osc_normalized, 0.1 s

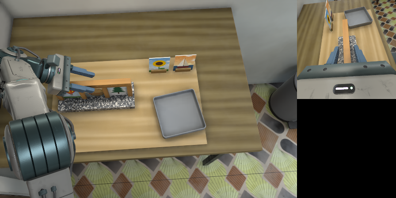R 620 0 142, 0 -79 -61, -100 0 0, 42. Base. Camera 257 -158 893, 37 -2 -93, -6 -100 0

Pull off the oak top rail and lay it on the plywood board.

[0.005, 0.000, -0.013, 0.000, 0.000, 0.000, 0.24, 0.000, 0.000, 0.000]
